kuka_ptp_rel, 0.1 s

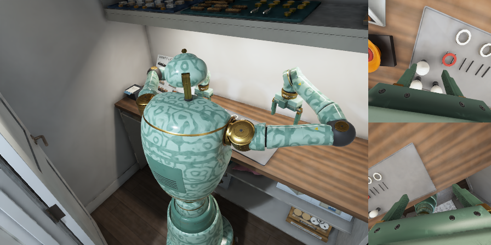R joints 127 74 -97 124 -118 129 -152, 370 -335 1087, -2 0 -100, -39 -92 1, 110. L joints 102 38 -98 102 123 -101 91, 489 168 945, -1 1 -100, -7 -100 -1, 63. Torso joints 298. Base. Camera -541 -443 1772, 62 48 -63, 54 -83 -10

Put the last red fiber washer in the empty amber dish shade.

R: PTP_REL {A1 0.02, A2 -0.03, A3 0.03, A4 0.05, A5 0.02, A6 0.02, A7 0.07}
L: PTP_REL {A1 -0.89, A2 -3.35, A3 -0.09, A4 -1.83, A5 -0.88, A6 0.73, A7 0.32}
